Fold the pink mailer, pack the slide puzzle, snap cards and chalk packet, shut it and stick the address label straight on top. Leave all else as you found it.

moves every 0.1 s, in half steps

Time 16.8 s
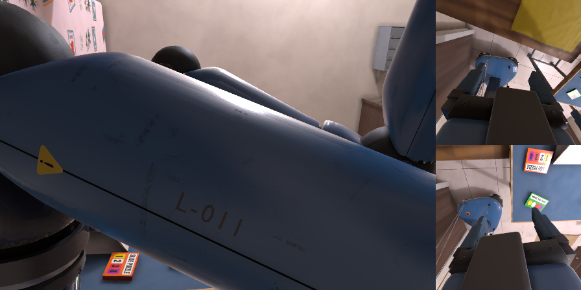C518 R480576383500600500470500596094e553541359 L469567291500600500471500596094e545523268

hold
hold
B500498500
B499495500
B498492499
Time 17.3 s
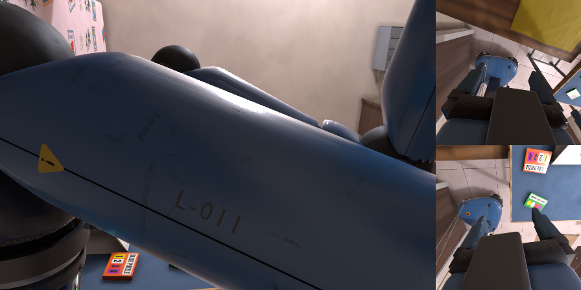C518 R480576383500600500470500596094e553541360 L469567291500600500471500596094e545523269

B498490499
B498488499
B497485499
R500500500 L500500500 B497483499
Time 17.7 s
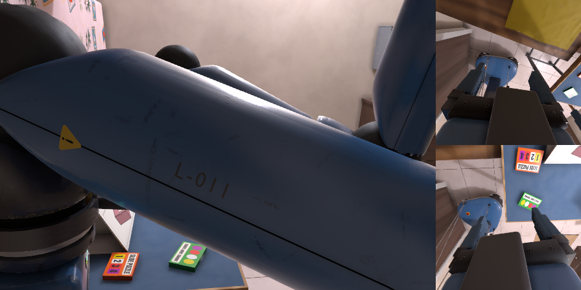C518 R480576391500600500471500596094e553541366 L468567299500600500471500596094e544523275

B497481499
B496479499
B495477498
B495475498
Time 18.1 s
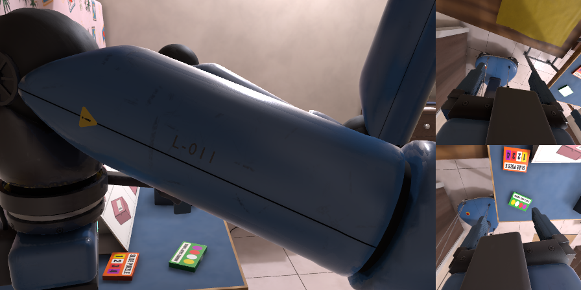C518 R479576401500600500471500596094e552541376 L467567309500600500471500596094e543523284

B495472498
B495470498
B494468498
B493466498
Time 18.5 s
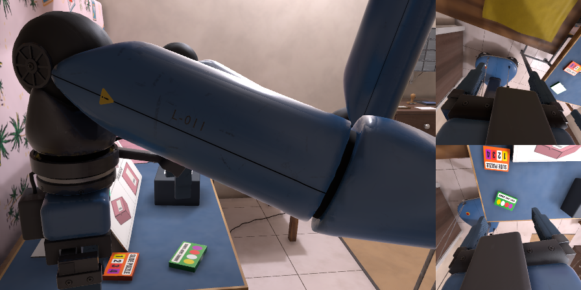C518 R478576413500600500472500596094e551541389 L466567322500600500472500596094e541523298

B493464497
B493463497
B493461497
B493460497
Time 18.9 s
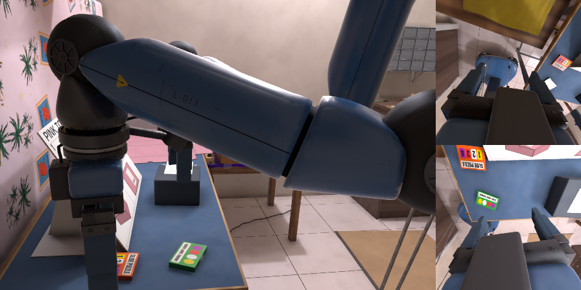C518 R477576434500600500473500596094e549541406 L464567342500600500473500596094e539523315

B492458497
B492456497
B492454497
B491454497
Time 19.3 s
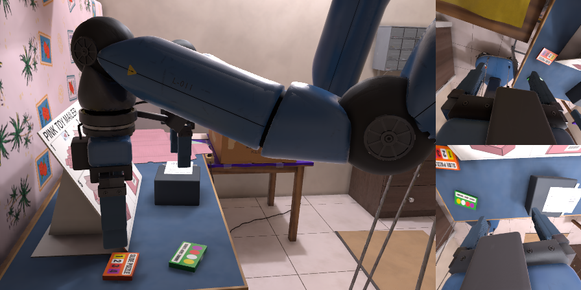C518 R476576452500600500474500596094e548541427 L462567361500600500474500596094e537523336

B491453497
B491451497
B491450497
B490450496
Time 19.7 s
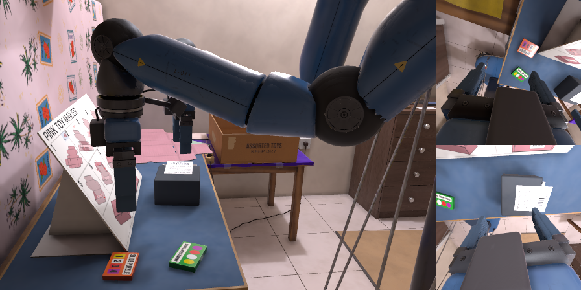C518 R475576475500600500474500597094e547541449 L460567384500600500475500597094e535523358

B490449496
B490448496
B490447497
B490447497
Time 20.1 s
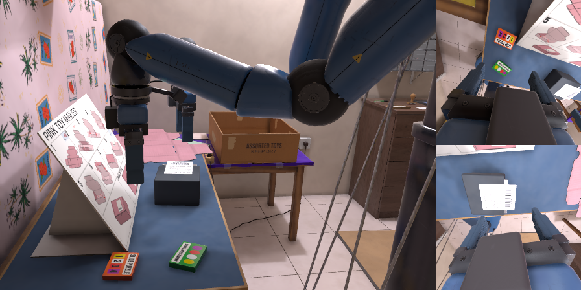C518 R474576503500600500476500597094e546541473 L458567412500600500476500597094e533523382

B490446496
B490446496
B490446496
B490446496
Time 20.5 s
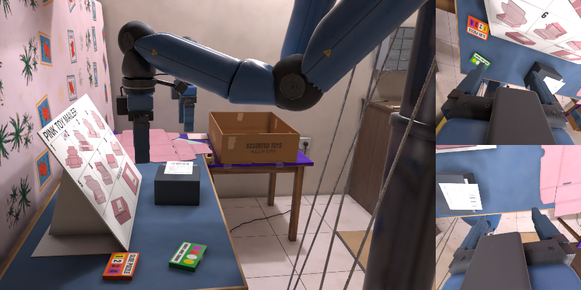C518 R474576529500600500477500597094e545541498 L457567438500600500477500597094e531523407

B490446496
B490447496
B490447496
B490447497
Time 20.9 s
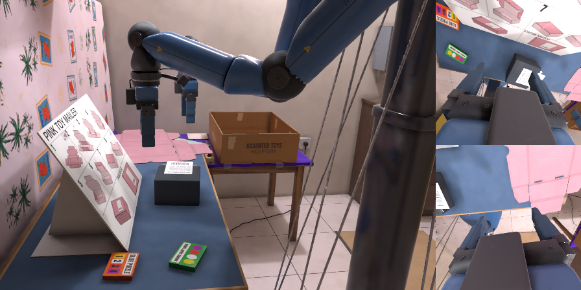C518 R474576555500600500478500598094e544541523 L455567464500600500478500598094e529523433

B490447497
B490448496
B490448496
B491450497
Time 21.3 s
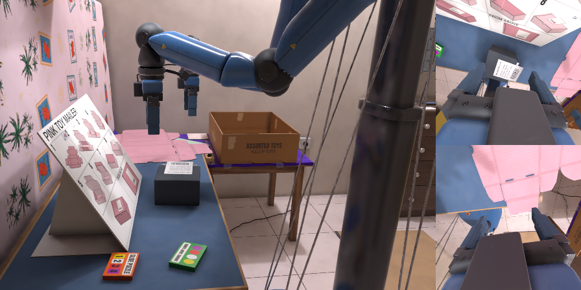C518 R474576580500600500479500598094e544541547 L455567490500600500479500598094e528523457

B491451497
B491452496
B491452497
B491454497
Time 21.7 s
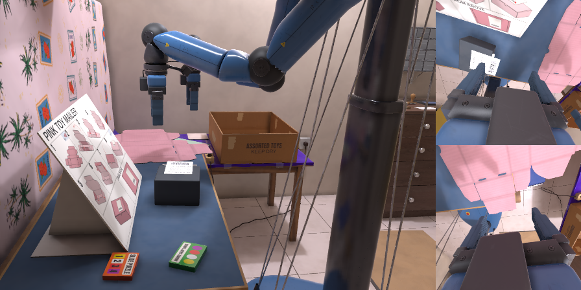C518 R474576603500600500480500598094e544541570 L454567512500600500480500598094e527523480

B491455497
B492457497
B492457497
B492459497
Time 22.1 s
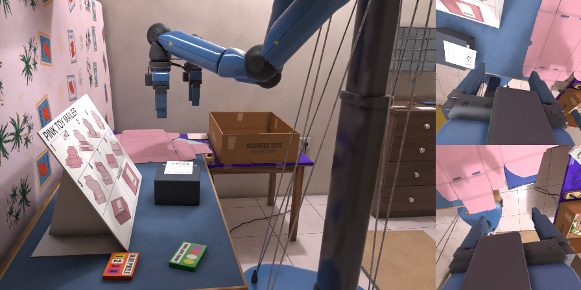C518 R475576621500600500481500598094e545541590 L454567531500600500481500598094e526523500

B493461497
B493463497
B493465498
B494467498
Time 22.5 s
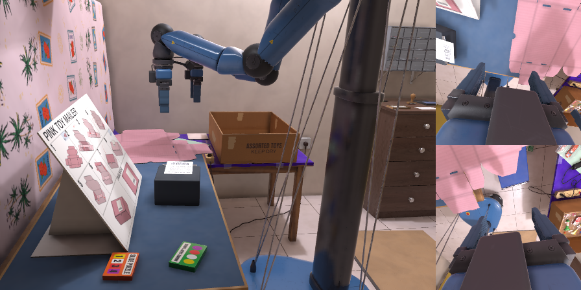C518 R476576641500600500482500598094e545541607 L454567551500600500482500598094e526523518

B495468498
B494470498
B494472498
B495474498
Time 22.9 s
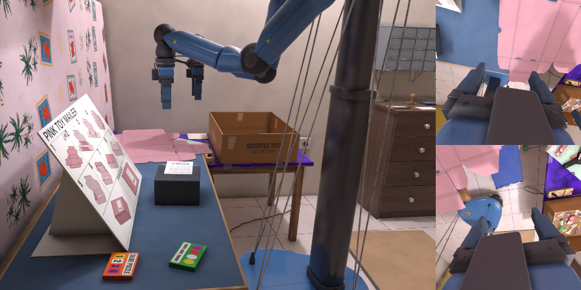C518 R476576655500600500482500598094e545541621 L454567565500600500483500598094e526523532

B496477498
B496479498
B497481499
B497483499
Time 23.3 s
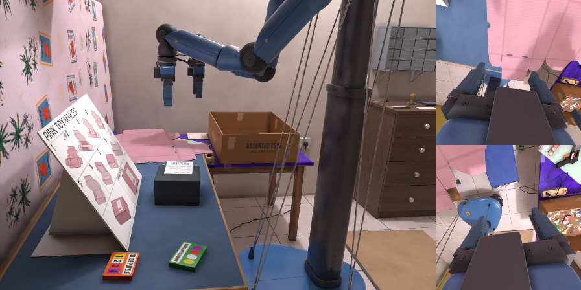C518 R477576665500600500483500599094e546541632 L454567575500600500483500599094e526523542

B497486499
B498488499
B499491499
B499493500
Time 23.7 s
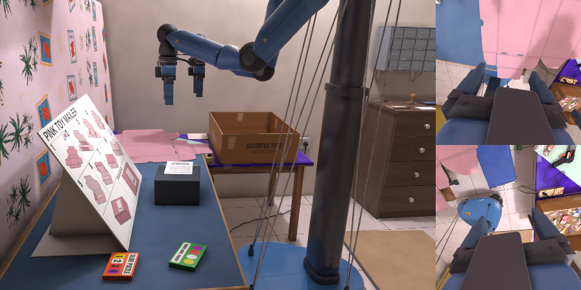C518 R477576670500600500483500599094e546541637 L454567581500600500483500599094e526523548

B499495500
hold
hold
hold
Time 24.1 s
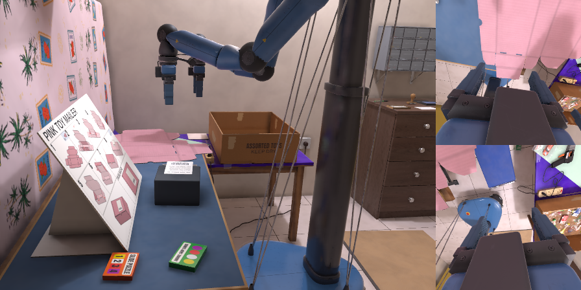C518 R477576671500600500483500599094e546541638 L454567581500600500483500599094e526523549

hold
R500506500 L500506500
R500520500e500518500 L500520500e500518500
R500536500e500536500 L500534500e500536500
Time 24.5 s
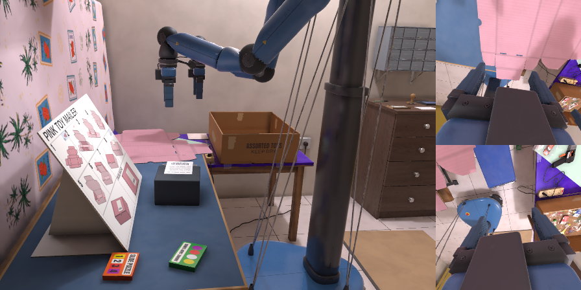C518 R477579671500600500483500599094e546542638 L454571581500600500483500599094e526524549

R500542500e500544500 L500544500e500544500
R500540500e500542500 L500542500e500542500
R500534500e498540501 L500534500e500540500
R500518500e498526501 L500516500e498524501
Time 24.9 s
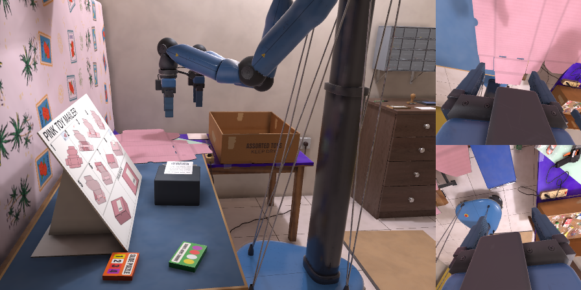C518 R477588671500600500483500599094e546552638 L454579581500600500483500599094e526534549

hold
hold
hold
hold
hold
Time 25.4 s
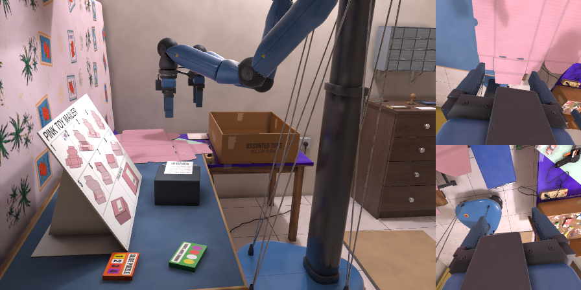C518 R477588671500600500483500599094e546553638 L454579581500600500483500599094e526534549

E511501
E536503
E570505
E601508
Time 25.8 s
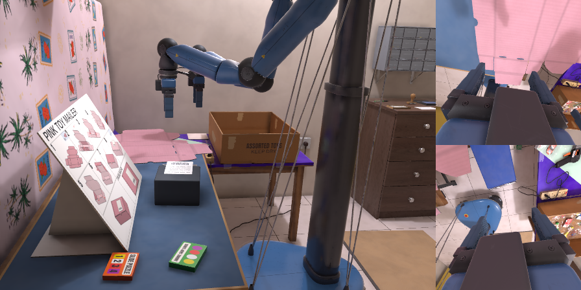C518 R477588671500600500483500599094e546553638 L454579581500600500483500599094e526534549

E621510
E627510
E617509
E592507
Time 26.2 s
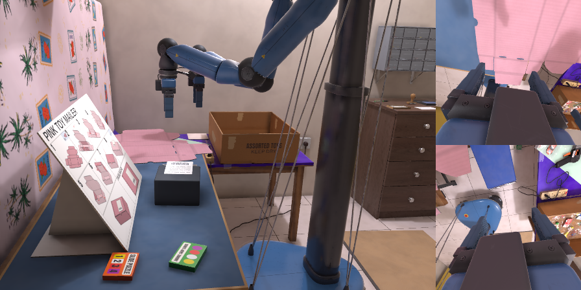C518 R477588671500600500483500599094e546553638 L454579581500600500483500599094e526534549

E558505
hold
hold
hold
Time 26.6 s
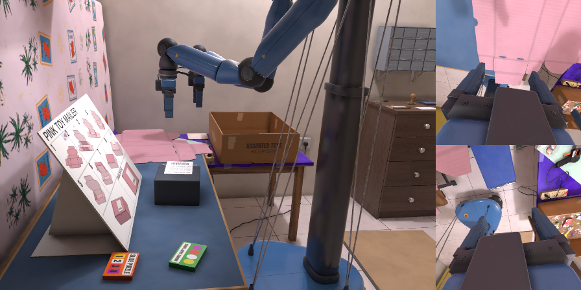C518 R477588671500600500483500599094e546553638 L454579581500600500483500599094e526534549

hold
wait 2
R479508463500518500500 L513512495500520500460
R456514427500538500500 L527524489500538500460
R448516415500544500500 L532528484500544500460
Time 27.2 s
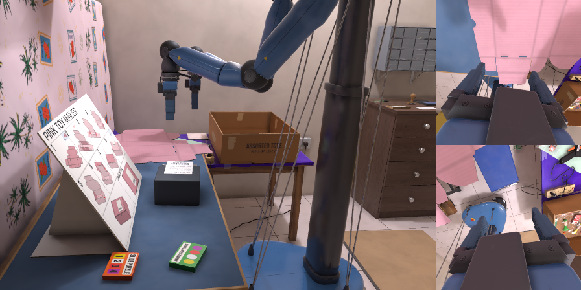C518 R472589663500600500497500600094e545553637 L457582580500600500498500600094e528537548

R449518414500544500500 L532526484500544500500
R447518413500544502500 L532528486500544500460
R446516415500544502500 L531528488500544500460
R448516415498544502500 L532526486500544500460
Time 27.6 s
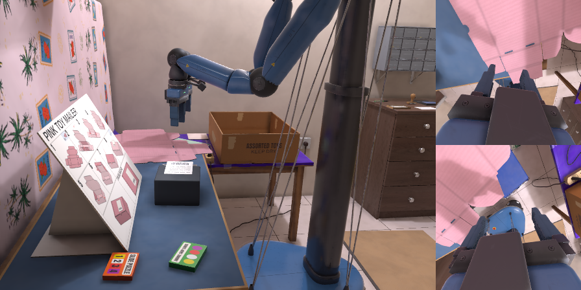C518 R461593644500600501531499595094e538552635 L464588577500600500532500595053e536542545

R448516415498544500500 L530526486500544500460
R446518415500544500500 L530528486500544500462
R447518413500544502500 L532528486500544500500
R449518414498544502500 L532528486500544500500
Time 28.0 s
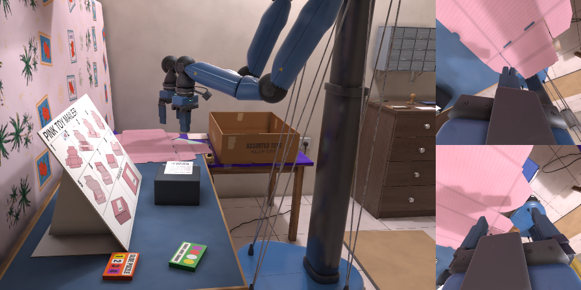C518 R450598625500600501561499580094e529549630 L471594574500600500562500579000e543546541

R448518415498544502500 L532528486500544500500
R446518415500544502500 L532528486500544500500
R446518415500544502500 L532528486500544500500
R446518415500544502500 L530530486500544500500
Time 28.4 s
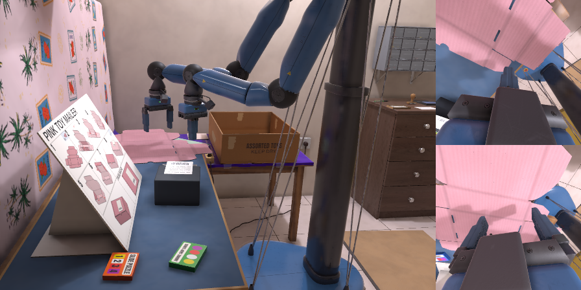C518 R439602606500600501584499555094e516543623 L478600571500600500585500553000e550549538

R448520415498544502500 L530530486500542500500
R453528425498540502500 L527536489500536500500
R459536434500534502500 L522542490498530500500
R474538458500522502500 L513542495500520500500
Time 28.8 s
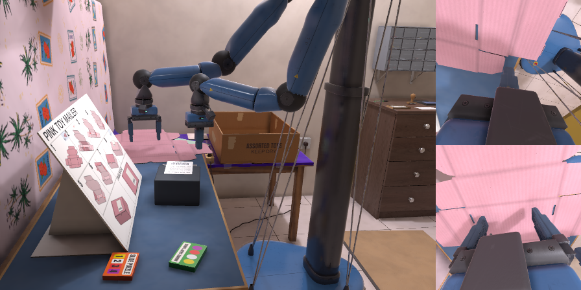C518 R430608591500600500595500530094e502532614 L483607569500600500596500529000e556551536

R489536485 L504538499
R498534500 L500522500500500500500
R500530502
R500518500
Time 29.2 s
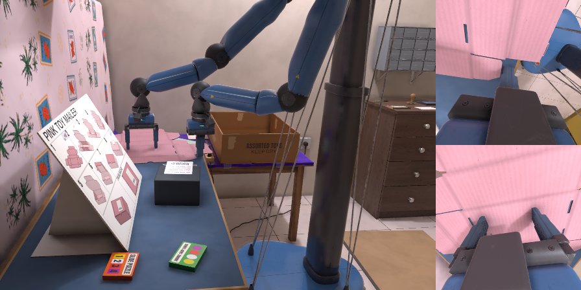C518 R427615587500600500597500524094e497526611 L484614569500600500597500524000e557551535

R502518500500500500500
hold
hold
hold
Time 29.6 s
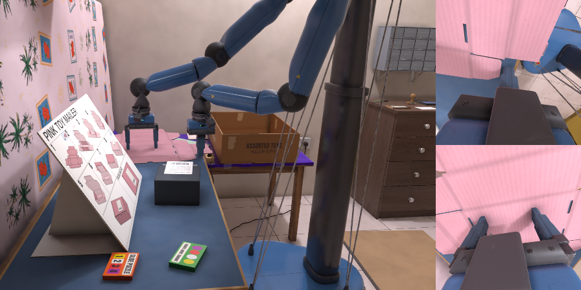C518 R427615587500600500597500524094e497526611 L484614569500600500597500524000e557551535

hold
L496502499
L492502500
hold
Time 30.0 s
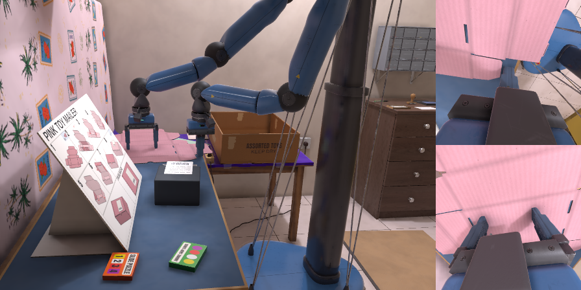C518 R427615587500600500597500524094e497526611 L484614569499600500597501524000e556551535

hold
hold
L496508499
L494514499
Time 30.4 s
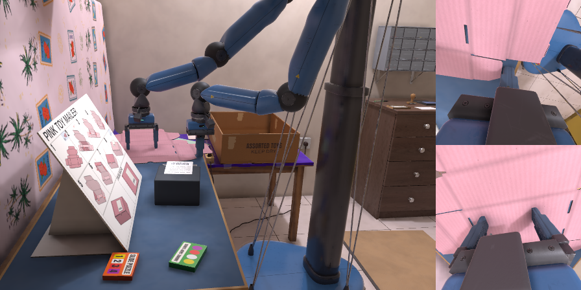C518 R427615587500600500597500524094e497526611 L484614569499600500597501524000e556551535

L490512498
L486506497
L488502499
L492500500
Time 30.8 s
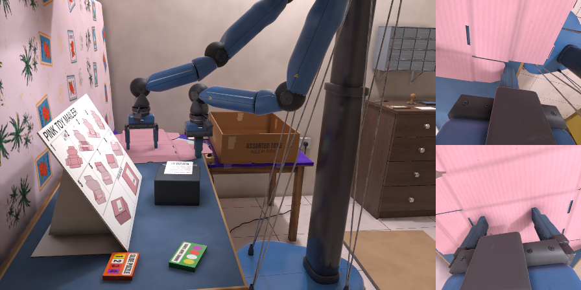C518 R427615587500600500597500524094e497526611 L482616568500600500597500524000e555551536

L492496500
L490488500
L488478498
L486472497
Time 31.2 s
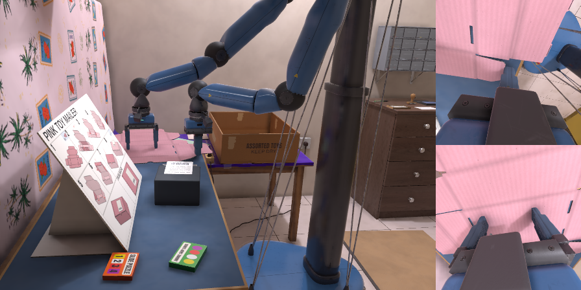C518 R427615587500600500597500524094e496526611 L482612568500600500597500524000e554551536

L482468498
L478468497
L473472494
L469480493
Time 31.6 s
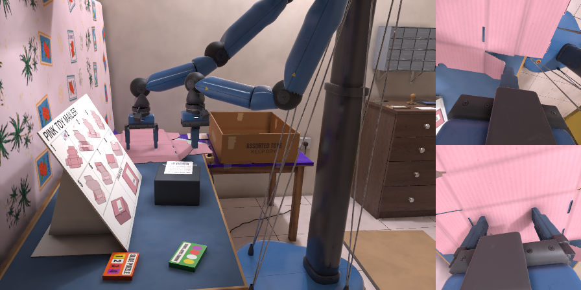C518 R427615587500600500597500524094e496526611 L479606567500600500597500524000e552550536

L457488491
L443498488
L432508486
L432508486
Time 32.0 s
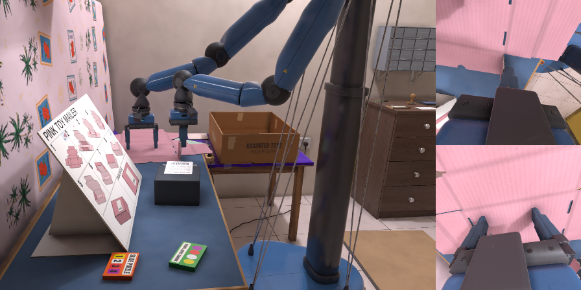C518 R427615587500600500597500524094e497526611 L467605565500600500597500524000e543547538

L440516485
L450526487
L459534489
L469538493
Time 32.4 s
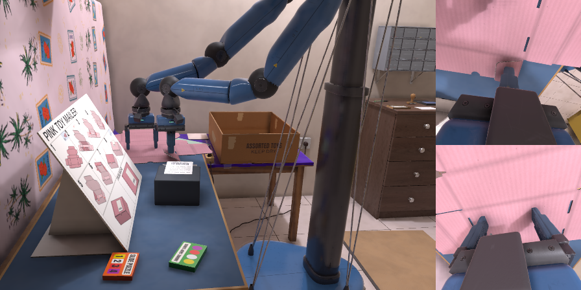C518 R427615587500600500597500524094e497526611 L458609562500600500597500524000e533542539

L480530496
hold
L504470501
L515432505500500500534
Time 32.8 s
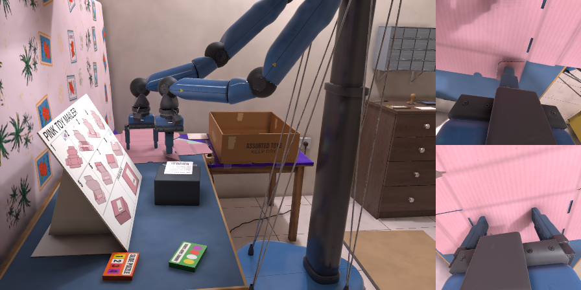C518 R427615587500600500597500524094e497526611 L457608562499600500597501524000e532541539

L533428509
L543442511
L533470507
L516498503
